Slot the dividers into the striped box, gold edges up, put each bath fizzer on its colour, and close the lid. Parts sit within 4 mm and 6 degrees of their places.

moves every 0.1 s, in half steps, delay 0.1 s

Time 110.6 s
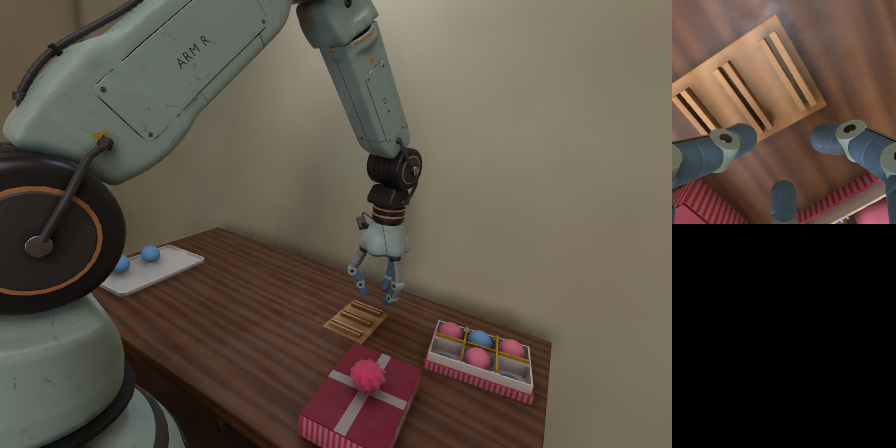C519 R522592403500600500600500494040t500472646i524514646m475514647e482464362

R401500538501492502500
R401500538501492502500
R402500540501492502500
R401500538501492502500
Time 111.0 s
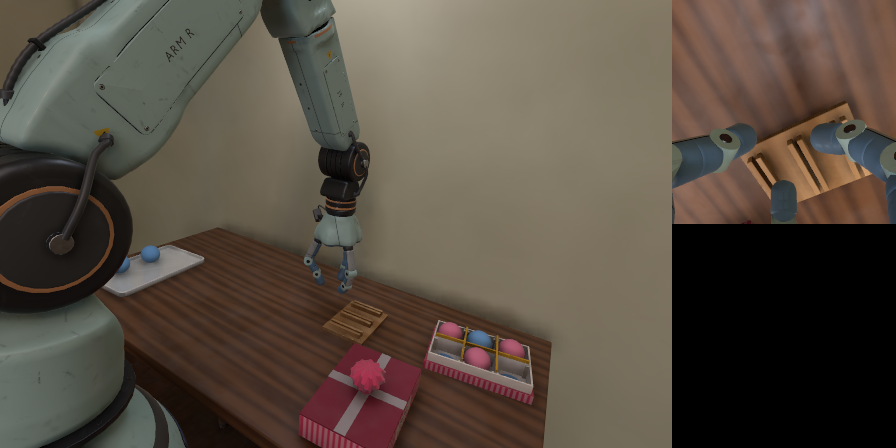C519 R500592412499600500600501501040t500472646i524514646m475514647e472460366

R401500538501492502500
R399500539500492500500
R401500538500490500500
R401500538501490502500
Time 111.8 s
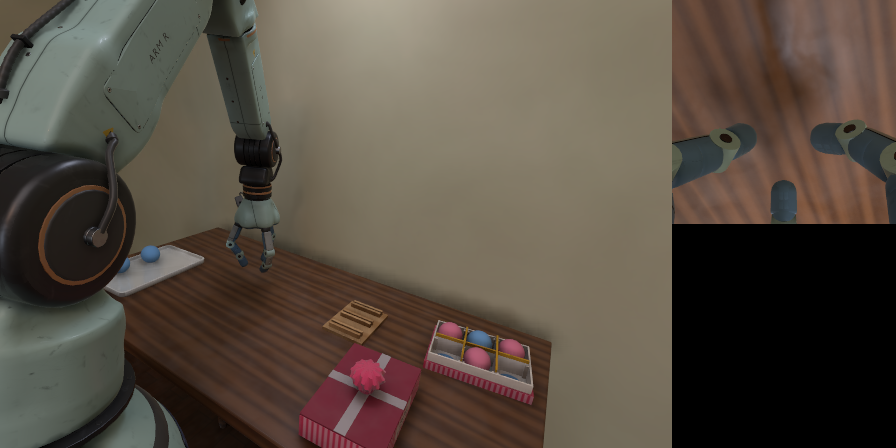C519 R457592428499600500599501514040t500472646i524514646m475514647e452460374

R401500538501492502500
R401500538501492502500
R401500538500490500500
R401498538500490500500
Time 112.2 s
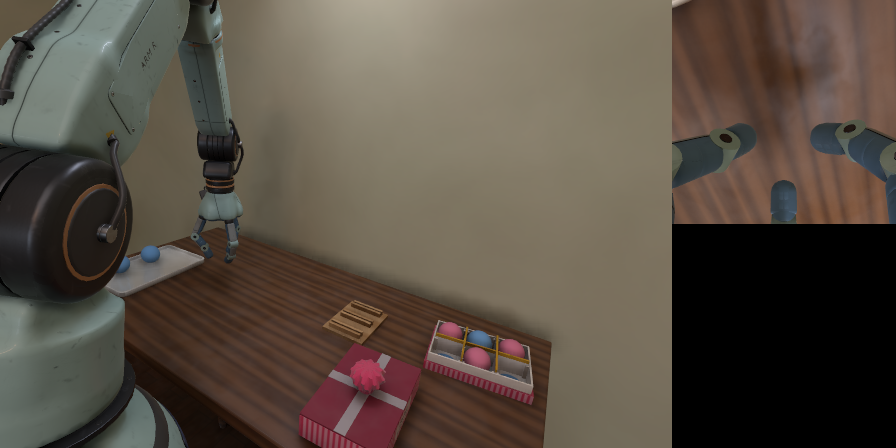C519 R435592437499600500598501520040t500472646i524514646m475514647e442463379

R400498537501492502500
R401500538501492502500
R403500538501492502500
R401500538501492502500
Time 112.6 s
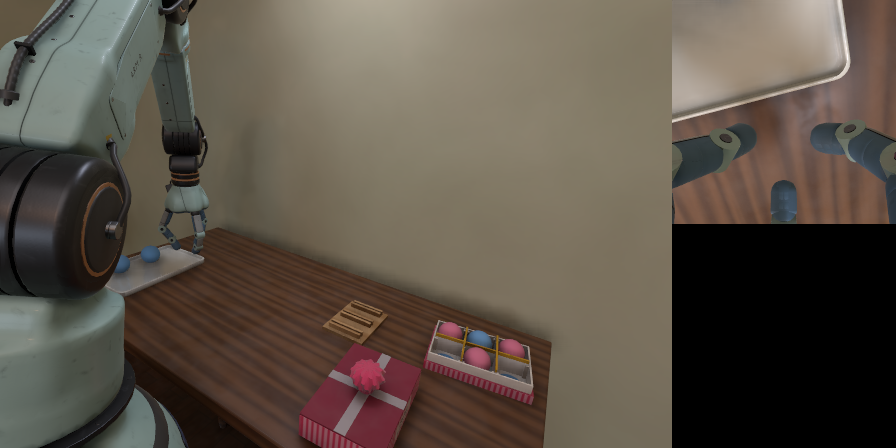C519 R410591447500600500596501528040t500472646i524514646m475514647e428469385

R402500536501492502500
R409502536500492500500
R418506532500492500500
R440514523
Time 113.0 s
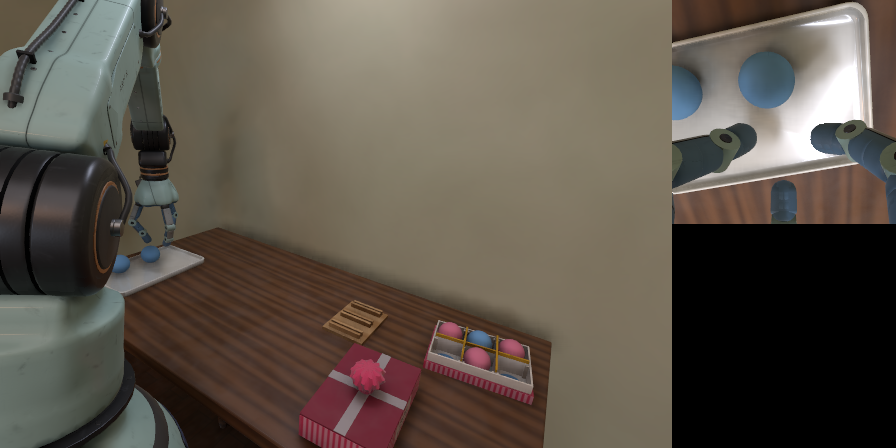C519 R392592453500600499594500533040t500472646i524514646m475514647e420475389

R465518514501498502500
R485512506
hold
hold
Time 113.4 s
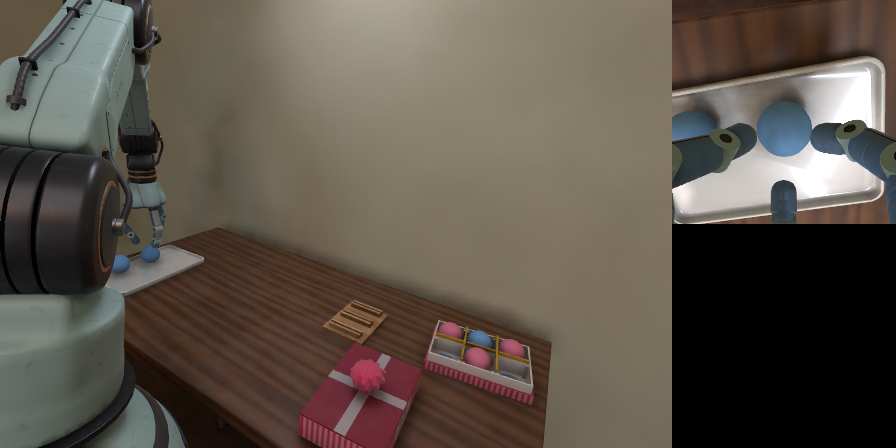C519 R385595456499600499594501534040t500472646i524514646m475514647e415481391

R500514500t500498501i502501501m499501500
R501528502
R501532502
R501528502
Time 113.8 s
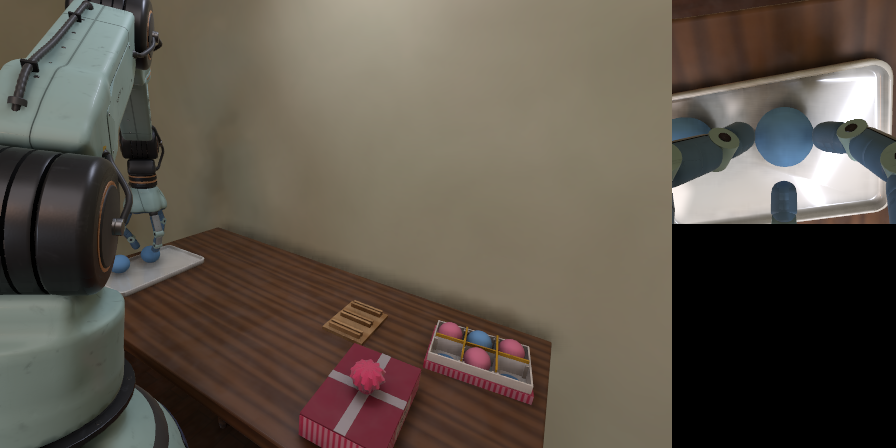C519 R385599456499600499594501534043t500470647i526515647m474515647e414483392

R500516500
hold
hold
Rt500506500i495497500m505497500
hold
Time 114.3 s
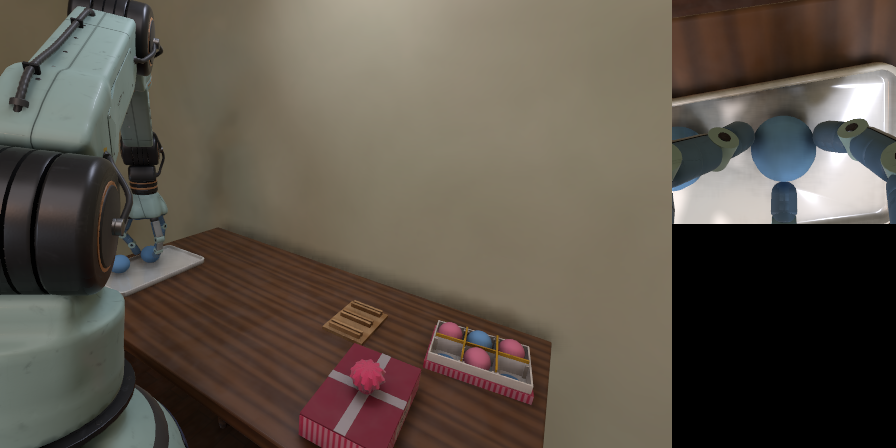C519 R385601456499600499594501534044t500470647i526515647m474515647e414485394

Rt500506500i495497500m505497500
Rt500501499i499499499m505497499
Rt500505498i494497498m505497498
Rt500508496i489494495m509494495
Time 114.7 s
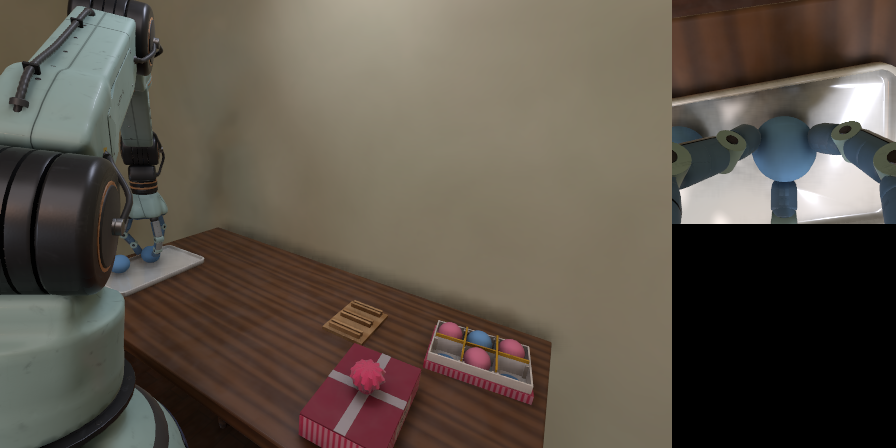C519 R385601456499600499594501534036t500474647i523513647m478513647e414485393

R500498500t500509497m509495496
R502484499
R502466499
R503444497500498500500i491494496
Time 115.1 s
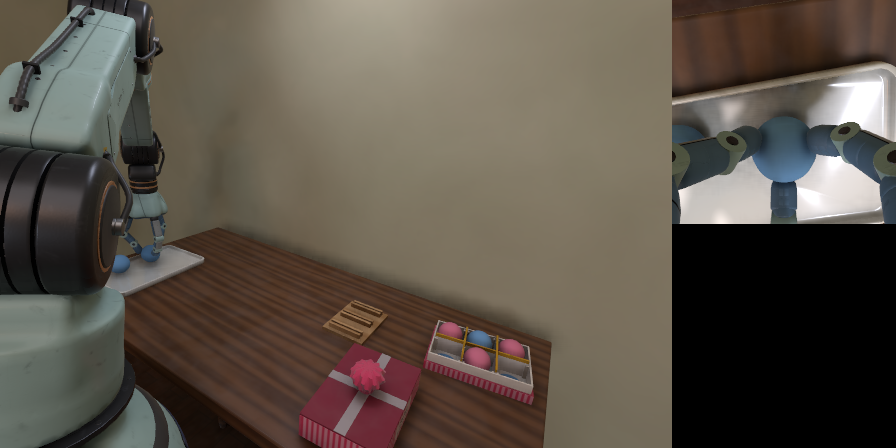C519 R386600456499600499594501534033t500475646i522513647m478512647e414484393

R512428493i490494496m510494496
R545442478500496500500t500509497i489493495m511494495
R578468463500494500500i488492495m512493495
R595486457500492500500t500510496i487492494m513493494
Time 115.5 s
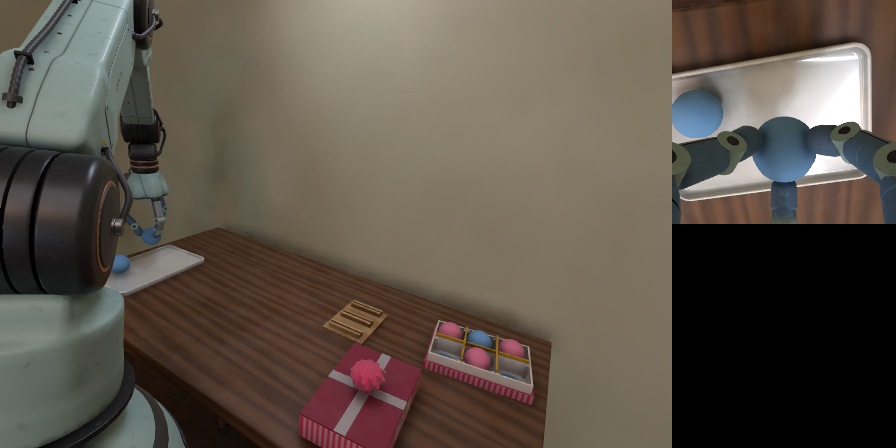C519 R392587453499600500593501537033t500476647i522512647m479513646e421471386

R597496456499492498500
R594500455499492498500
R596500454499492498500
R598500455500492500500
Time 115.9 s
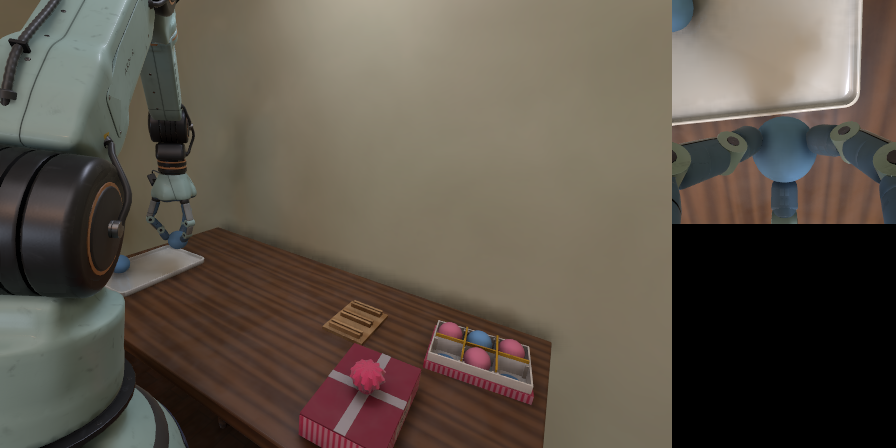C519 R411586444499600500591501542033t500476646i522512647m479513646e429465381

R597500456500494500500
R598502453499494498500
R596502454499492498500
R596500454499492498500
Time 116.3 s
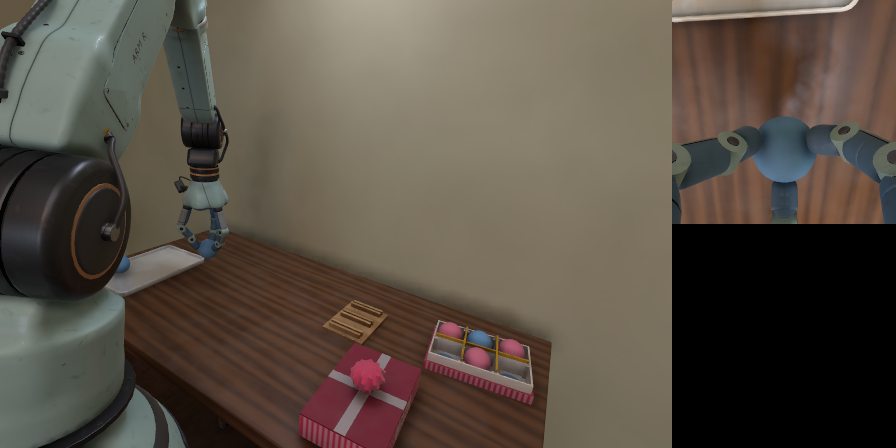C519 R432586434499600501589501546033t500476646i522512647m479513646e440459375

R597498456499492498500
R598500455497492499500
R596500454499494498500
R598500453499494498500
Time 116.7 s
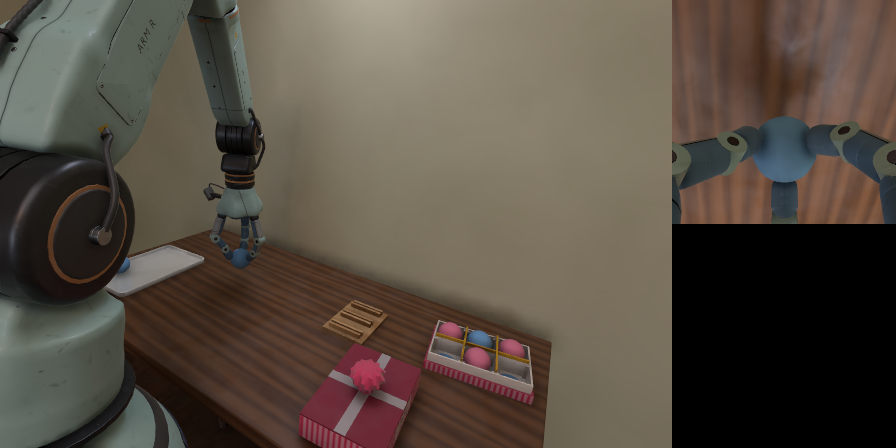C519 R453586424499600500585501552033t500476646i522512647m479513646e449455369

R598500453499492498500
R598500455499492498500
R597500456499492498500
R596500454499492498500
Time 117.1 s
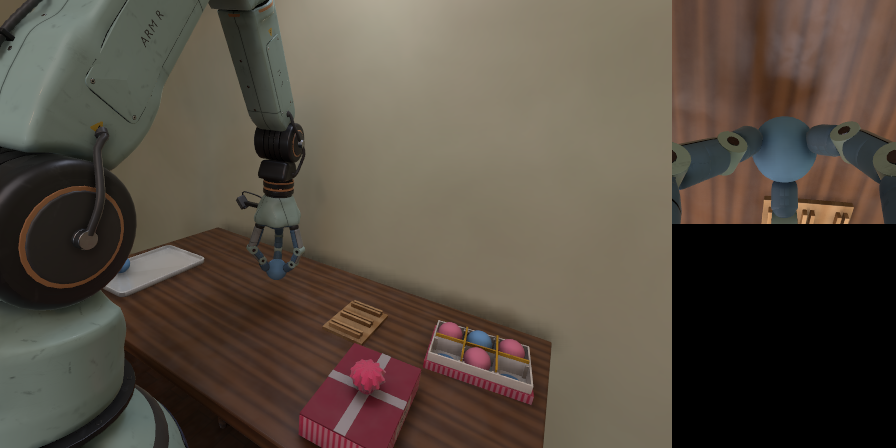C519 R475586414499600500583501556033t500476646i522512647m479513646e458453364

R596500454499494498500
R597500456499494498500
R597500456499492498500m512492495
R598500455499492498500
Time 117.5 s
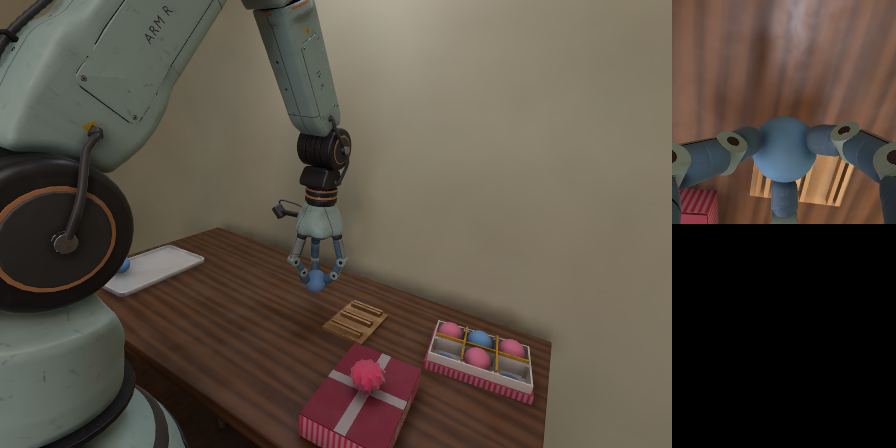C519 R496586404499600501579501561033t500476646i522512647m479513646e466454360

R598500453497492499500
R596500454497492499500
R596500454499494498500
R596500454499494498500
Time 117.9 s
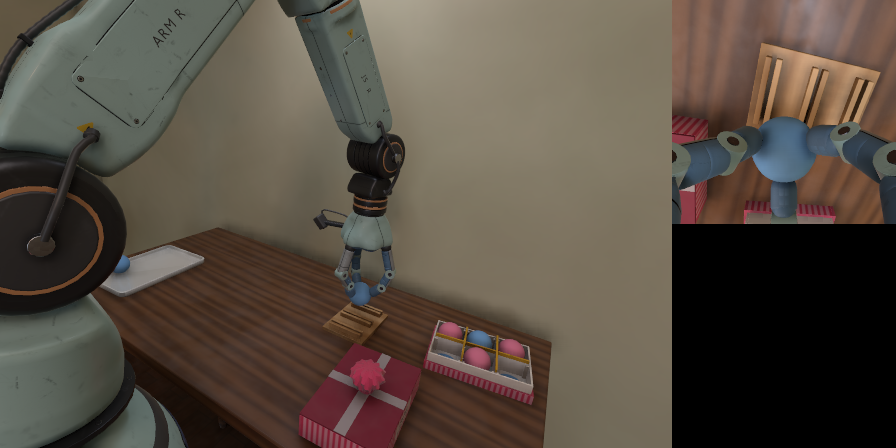C519 R517586394499600500575501566033t500476646i522512647m479512646e476456356

R596500454499492498500
R594500455499492498500
R596498454499494498500
R597498456500494500500
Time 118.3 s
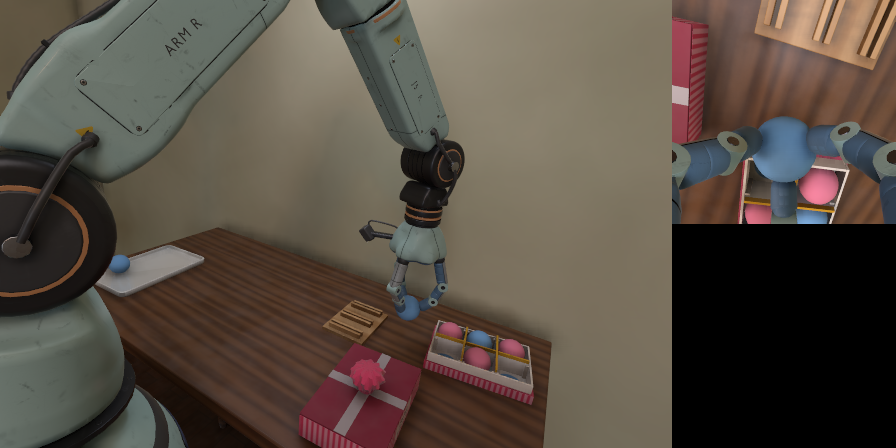C519 R538586384499600500572501570033t500476646i522512647m479512646e486461353

R597500456500492500500
R596500454499492498500
R594500455499492498500
R589504459499494498500
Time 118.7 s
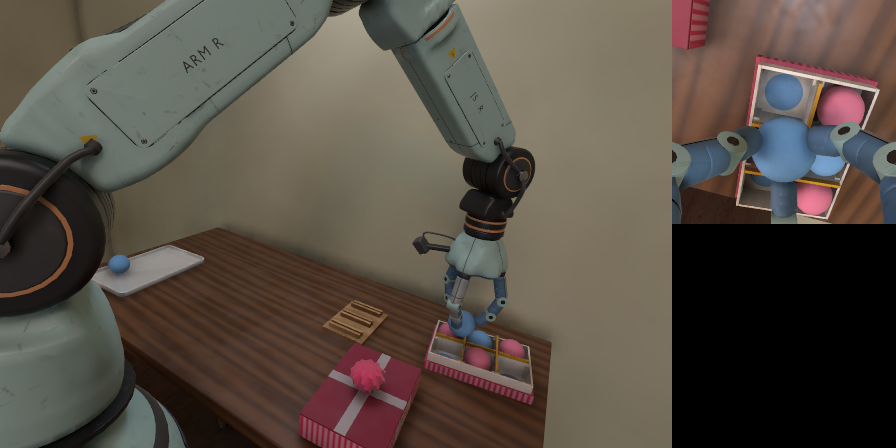C519 R560586374498600500568501574033t500476646i522512647m479512646e497468348

R580508462499494498500
R556516474
R533520485499498498500
R513514495
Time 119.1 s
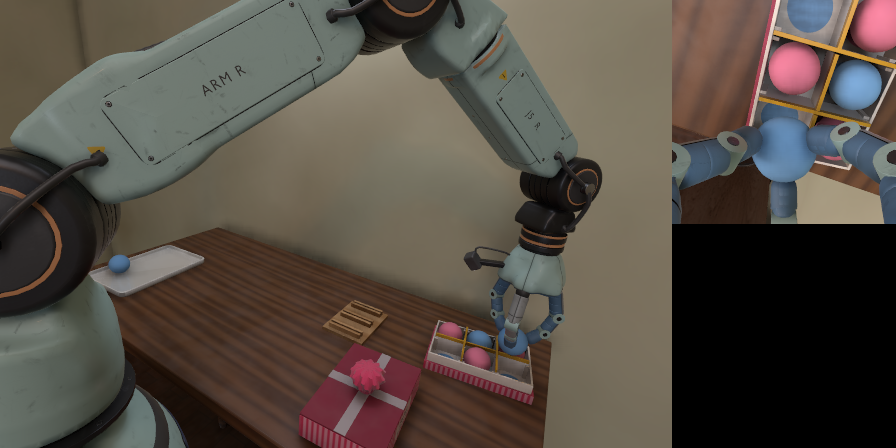C519 R577588365498600500564501577033t500476646i522512647m479512647e508479345

hold
hold
hold
R500514500
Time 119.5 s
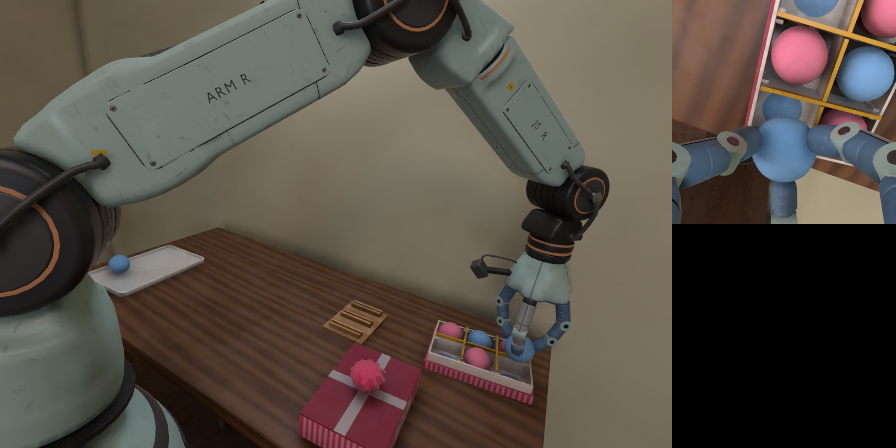C519 R578590365499600500564501577033t500476646i522512647m479512647e508479345

R499528498502500499500
R497536499
R497536499
R498532501
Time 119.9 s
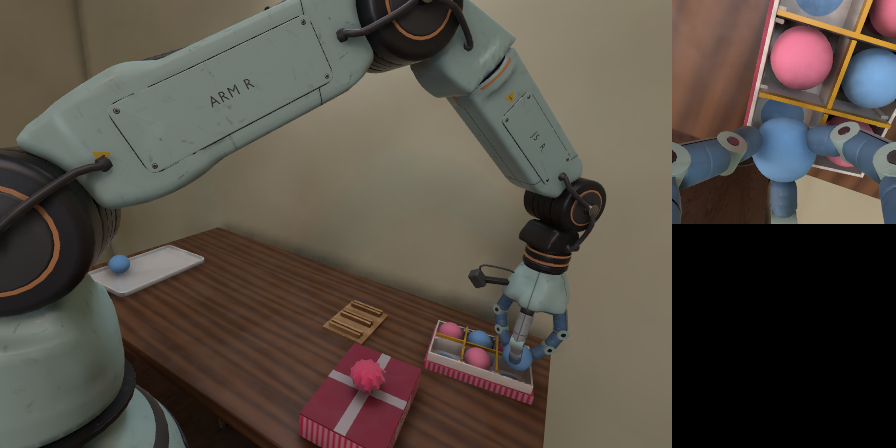C519 R578595365499600501564500577033t500476646i522512647m479512647e510481345

R500524500
R500514500
hold
hold
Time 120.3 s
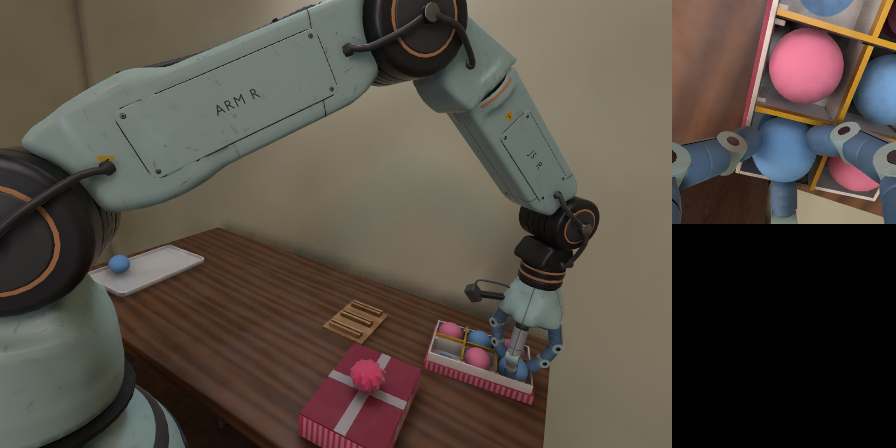C519 R578600365499600501564500577033t500476646i522512647m479512647e511484346

Rt500507497i490494496m509494496
Rt500503499i497498499m503498499
Rt500499500i501501500m499501500
Rt500497500i503502500m497502500
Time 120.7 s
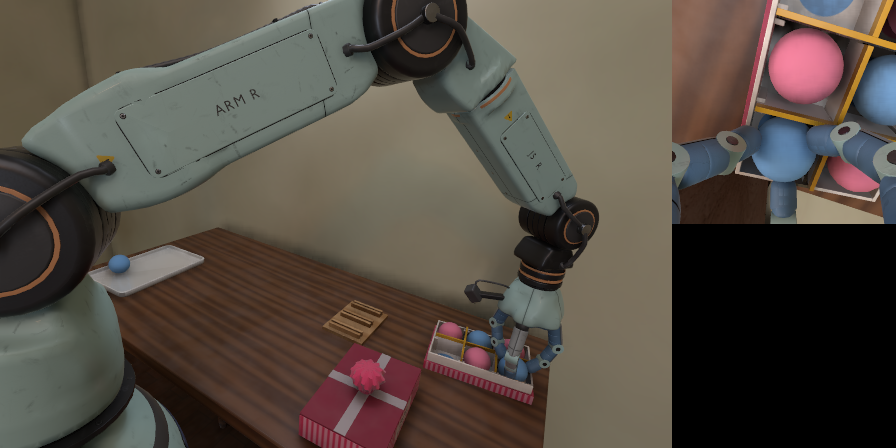C519 R578600365499600501564500577034t500475647i522512647m478512647e511484346

Rt500497500
hold
hold
Ri503501500
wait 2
R498480501i504502501
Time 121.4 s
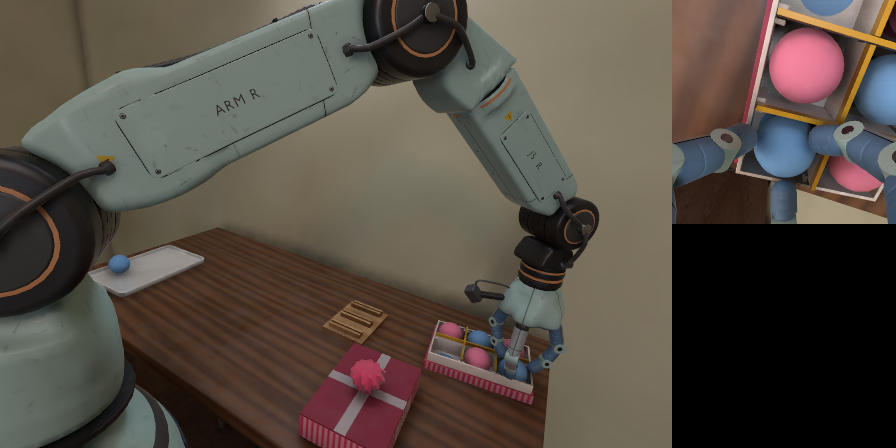C519 R578600365499600501564500577039t500472647i523513646m475514647e511484346

R489462504
R460460513500498500500i501501501
R430470525500496500500i499500500
R409482536500496500500
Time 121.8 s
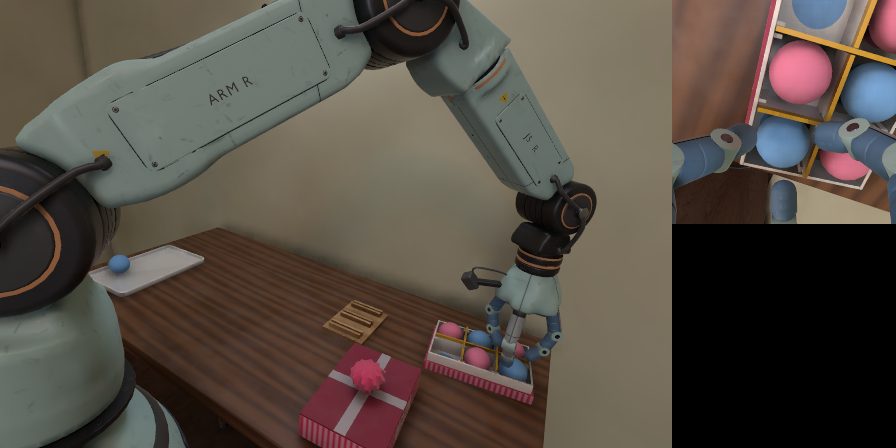C519 R574594366499600501564500577042t500472647i526515647m475514647e507478346

R399494537
R399500537501496502500
R399500537
R399500537499496503500
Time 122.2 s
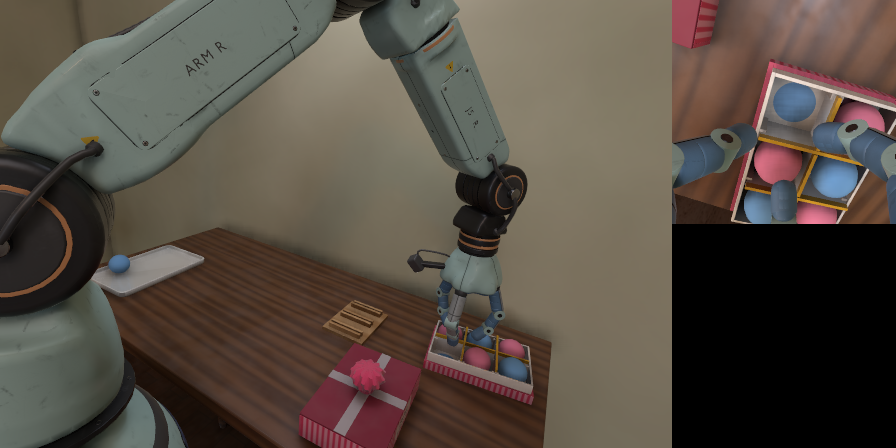C519 R553592374500600501561499579041t500472647i525515647m475514647e496467350

R397500538
R395500539501496502500
R397500538500496500500
R399500537500496500500
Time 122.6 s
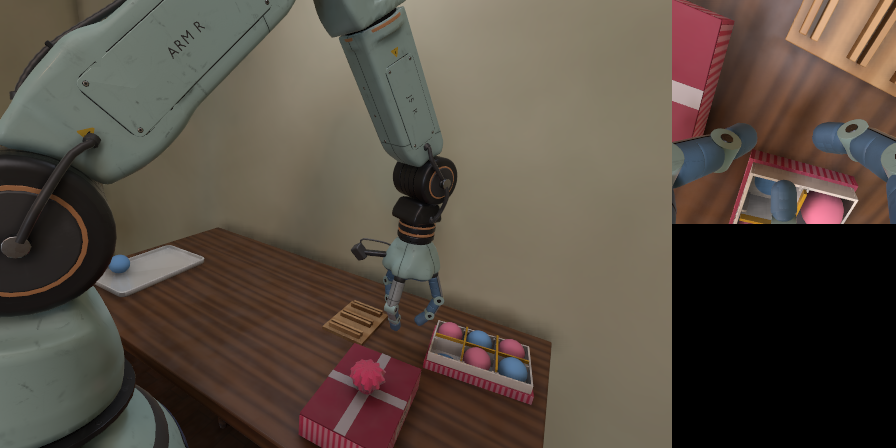C519 R527592383500600500559500581041t500472647i525515647m475514647e482459355

R399500539501496502500
R399500539501496502500
R399500537501496502500
R397500538501496502500
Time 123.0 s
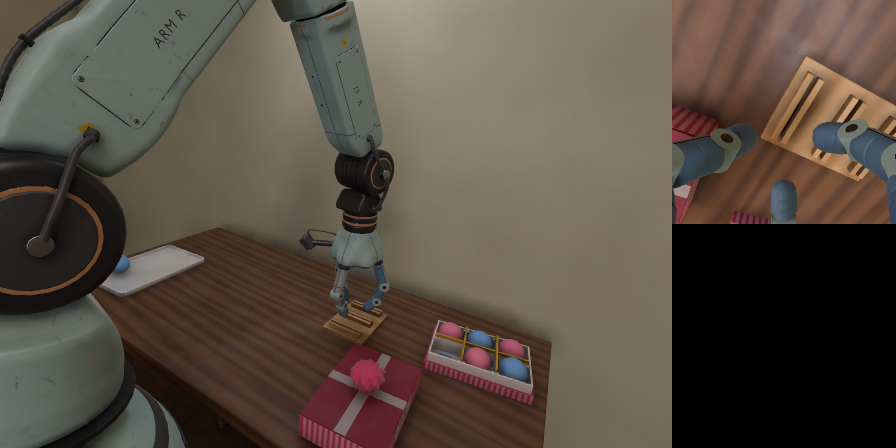C519 R508592391500600500557500582041t500472647i525515647m475514647e474456357

R399500539501496502500
R397500538501496502500
R397500538501496502500
R397500538501496502500
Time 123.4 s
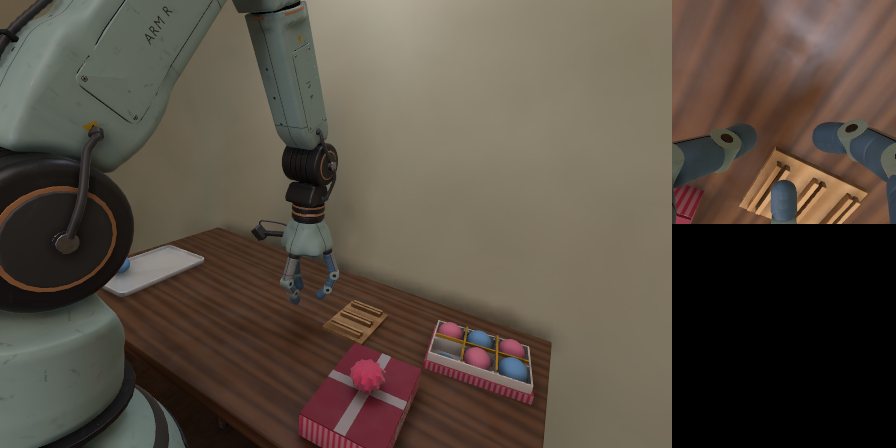C519 R485592399500600500554500584041t500472647i525515647m475514647e464453361

R397500538501496502500
R397500540501496502500
R397500540501496502500
R397500538501496502500
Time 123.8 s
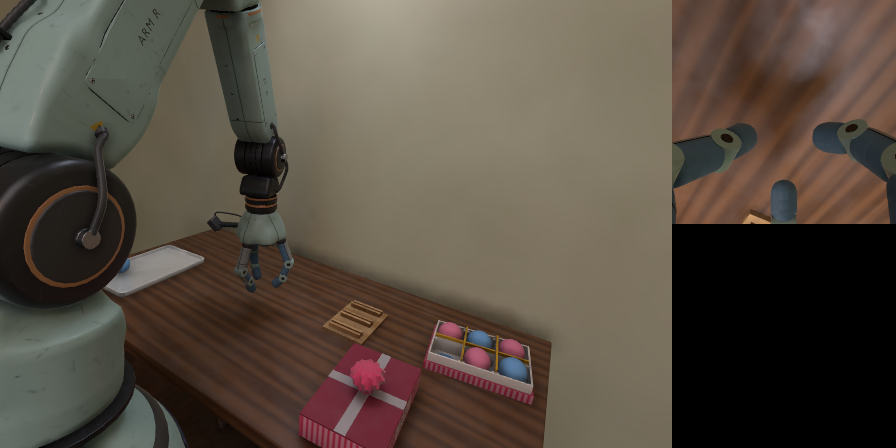C519 R463592407500600500552500586041t500472647i525515647m475514647e454453365

R397500538501496502500
R399500537
R399500537499496503500
R399500539
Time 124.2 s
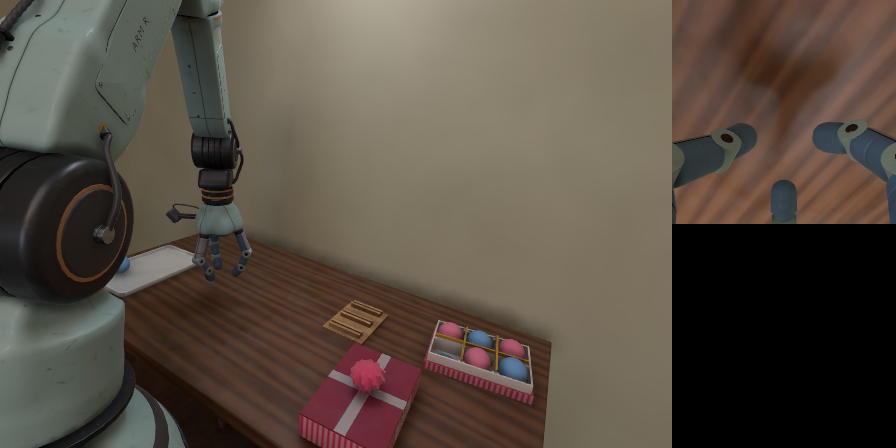C519 R440592416500600500549500587041t500472647i525515647m475514647e444455370

R397502538501496502500
R397500538501496502500
R397500538501496502500
R399500537501496502500
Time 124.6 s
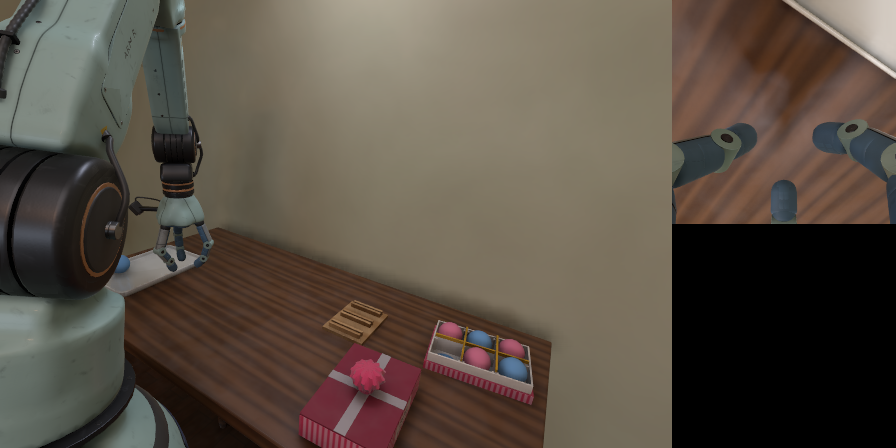C519 R418592424500600499547500588041t500472647i525515647m475514647e433458375

R399500537501496502500
R397498538501496502500
R399500537501496502500
R404502535501496502500
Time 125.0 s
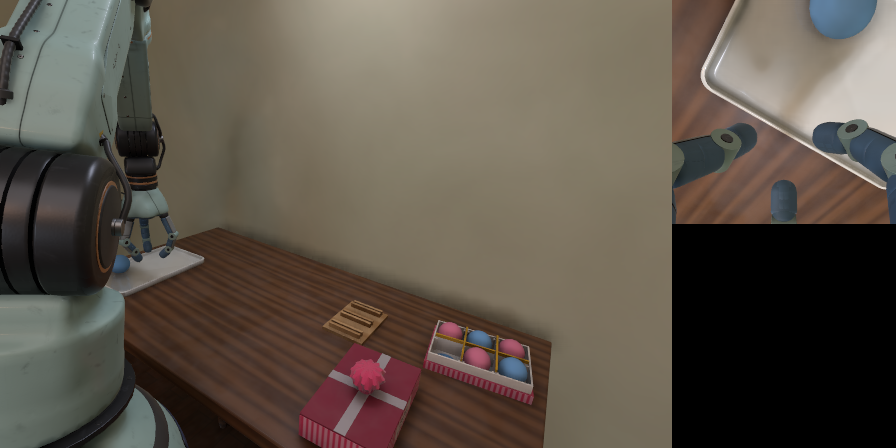C519 R392592433500600499544501590041t500472647i525515647m475514647e418466381

R415506531
R438512524501498502500
R463518515
R483514507
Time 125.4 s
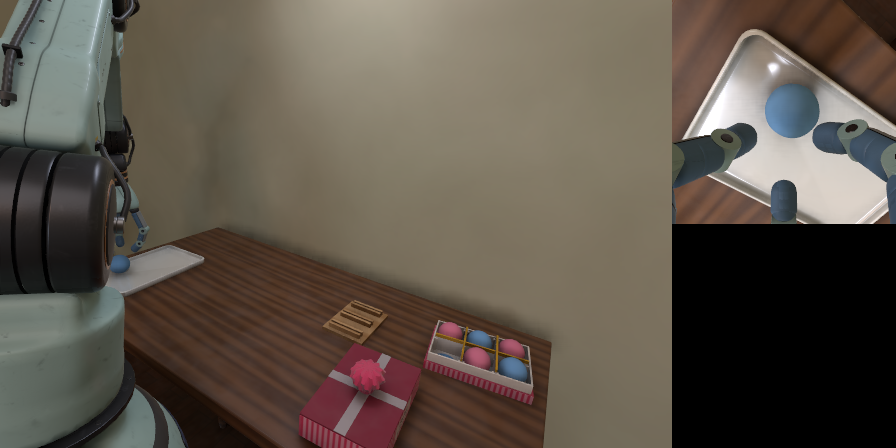C519 R377593439500600499542501591041t500472647i525515647m475514647e411472384

hold
R500500500
hold
R500502500t500498500i501500500m499501500
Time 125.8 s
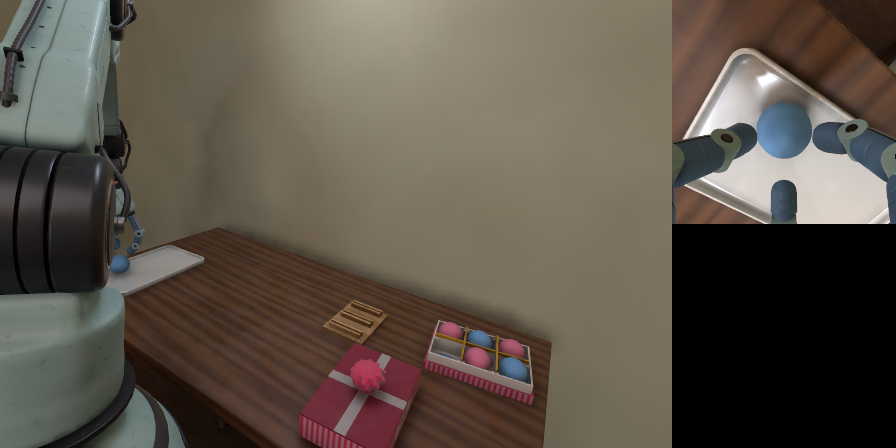C519 R375595440499600500542501591041t500472647i525515647m475514647e410474385

R500514500
R500526500
R501530502
R501526502
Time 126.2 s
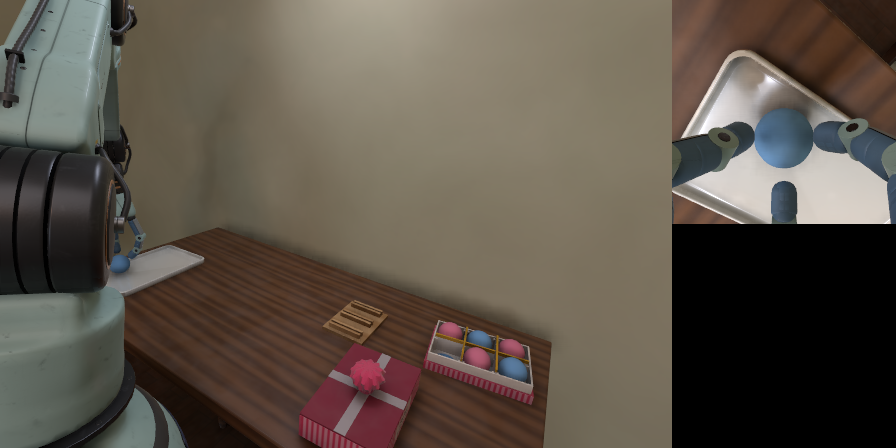C519 R375599440499600500542501591043t500470647i526515647m475515647e409475386

R500516500
hold
hold
hold
Rt500505500i495498500m504497500
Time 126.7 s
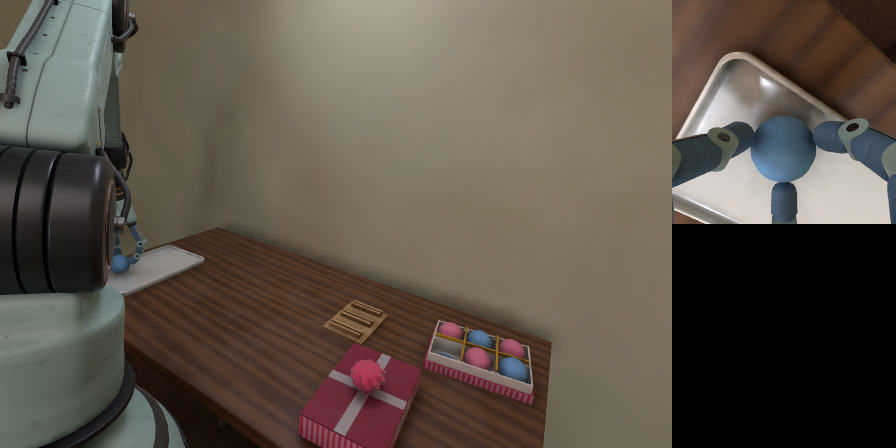C519 R375602440499600500542501591043t500470647i526515647m474515647e409478387

hold
Rt500505500i495498500m504497500
Rt500501500i498499500m505497500
Rt500503498i496497498m504498498
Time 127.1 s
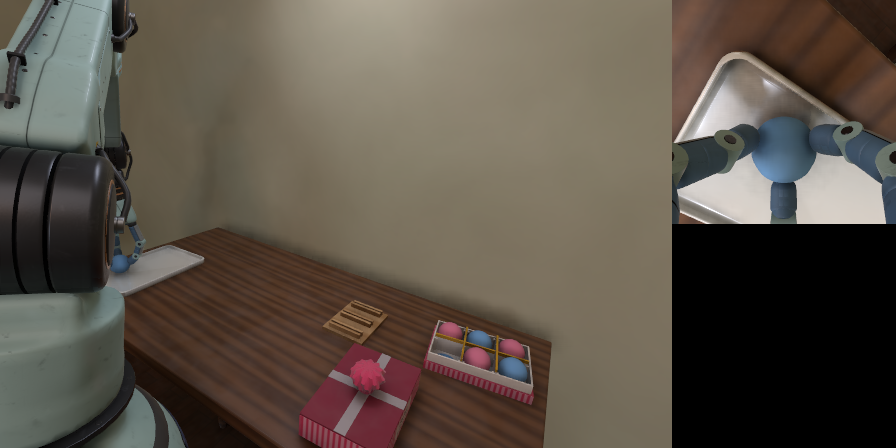C519 R375601440499600500542501591036t500474647i523514647m477513647e409478387

Rt500507497i491494496m509495496
Rt500510497i489493495m511494495
Rt500507498i491495497m508496497
R500490500t500507498
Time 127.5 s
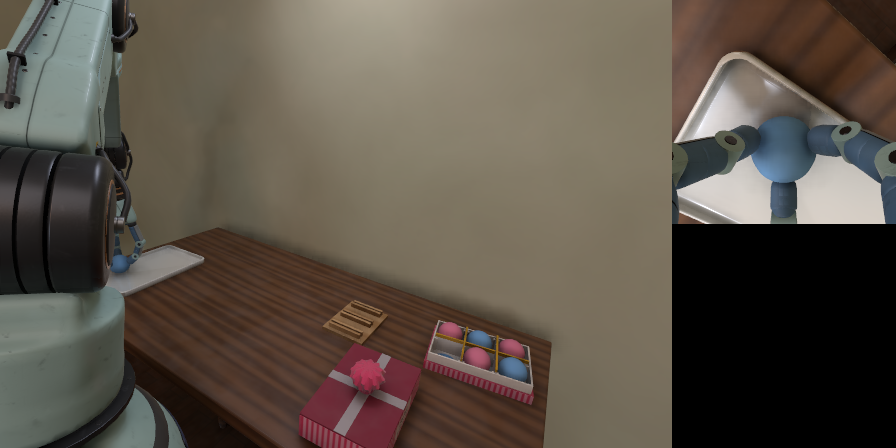C519 R375602440499600500542501591034t500475646i522513646m479512646e409478387

R500474500i491495496m508495496
R504452499500498500500i491494496
R507432497
R530434488t500508497i490494496m510494496
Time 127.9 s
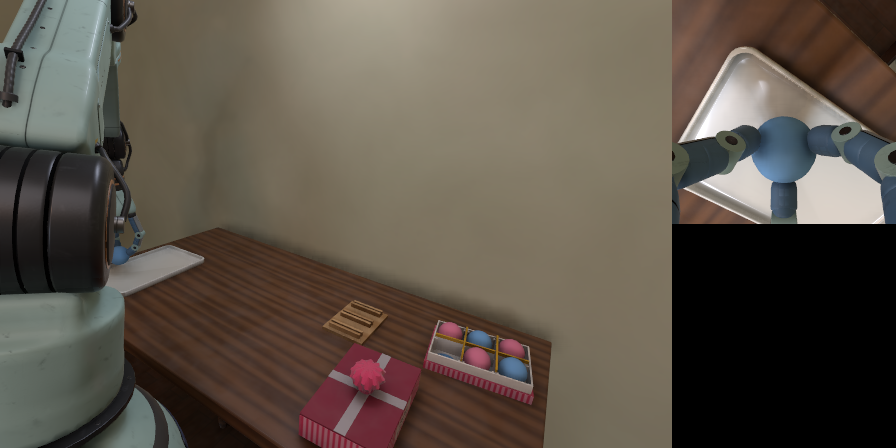C519 R375594440499600500541501591034t500475647i522513646m479512646e410474385

R566456476499498498500t500510496i488493495m511493495
R593480468499496498500
R602492465500496500500
R602498465500496500500
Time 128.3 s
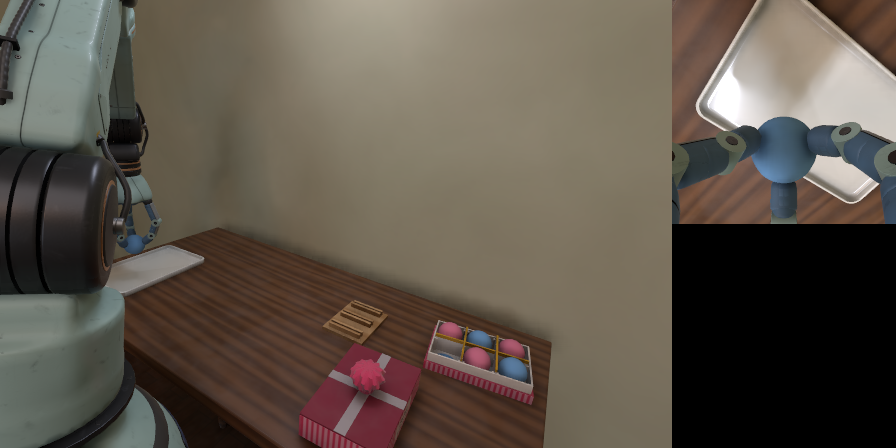C519 R390586435499600500540500592033t500475646i522513646m479512646e418464379

R602500465499496498500
R602502465499496498500
R598500464499496498500
R600500463499496498500
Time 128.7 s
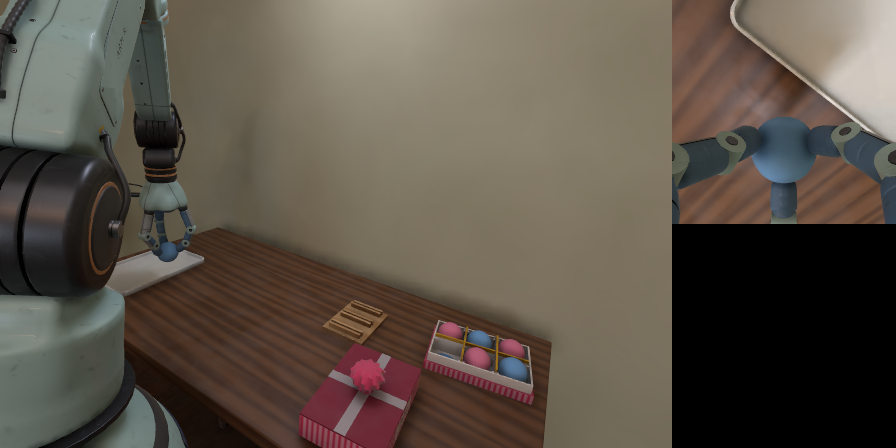C519 R413586427499600500537500593033t500475646i522513646m479512646e430457373

R600500465499496498500
R602500465500496500500
R600500465500496500500
R600500465499496498500
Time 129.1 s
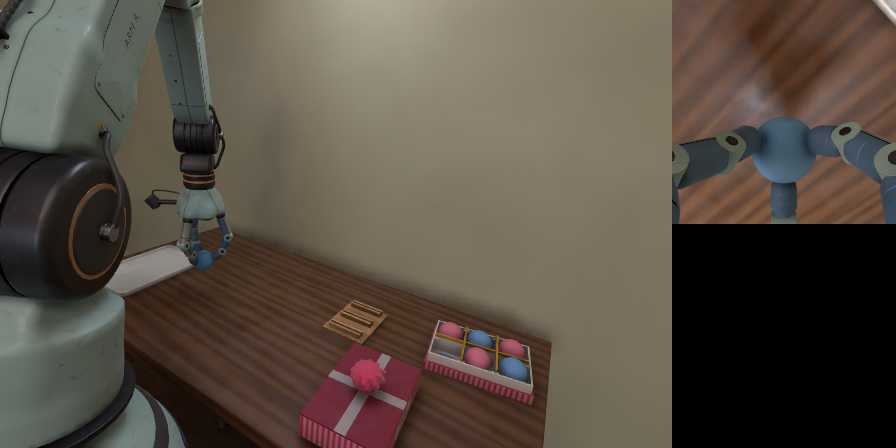C519 R435586419498600500534500594033t500475646i522513646m479512646e441453368

R600500465499496498500
R600500463499496498500
R600498465499496498500
R598500466499496498500
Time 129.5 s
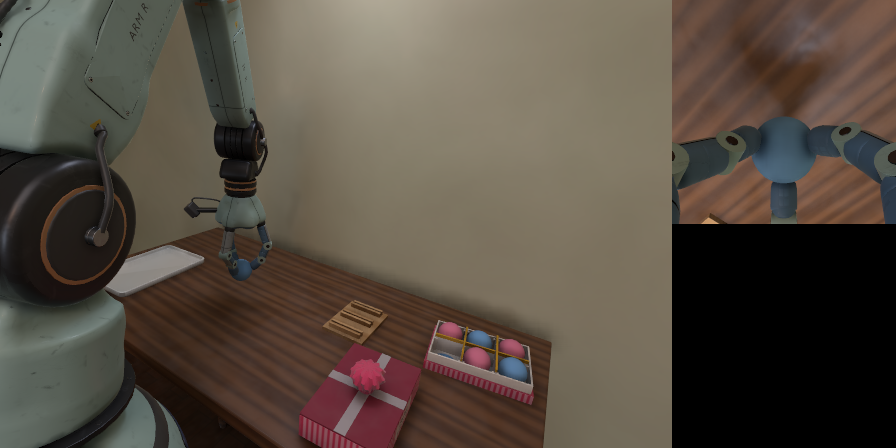C519 R459586410498600500530500595033t500475646i522513646m479512646e452450361

R600500465499496498500
R600500465499496498500
R600500465499496498500
R600500465499496498500
